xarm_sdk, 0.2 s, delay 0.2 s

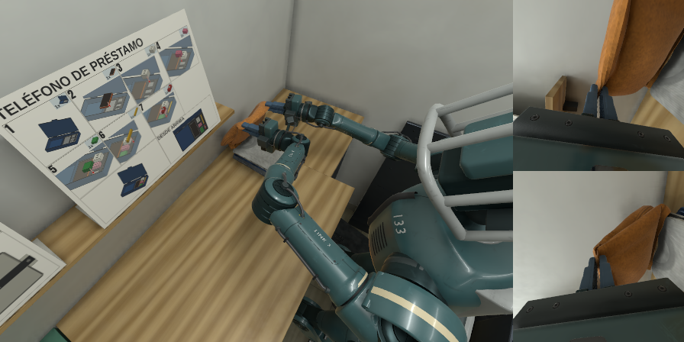R 657 -232 212, 96 28 -9, -10 1 -99, 7. L 650 -90 210, 99 9 -11, -11 -1 -99, 6. Base. Camera 197 418 825, 39 -48 -79, -78 -63 0
right.set_servo_cartesian([657.1, -231.8, 212.1, -95.4, 2.2, -74.1])
right.set_gripper_position(52)
left.set_servo_cartesian([650.1, -89.9, 209.8, -96.1, -0.1, -85.1])
left.set_gripper_position(48)
base.move(0.0, 0.0, 0.0)

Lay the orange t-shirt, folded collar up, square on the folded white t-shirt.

right.set_servo_cartesian([634.5, -232.7, 192.5, -96.7, 2.4, -74.8])
right.set_gripper_position(58)
left.set_servo_cartesian([630.3, -90.4, 190.3, -97.3, 0.2, -85.9])
left.set_gripper_position(55)
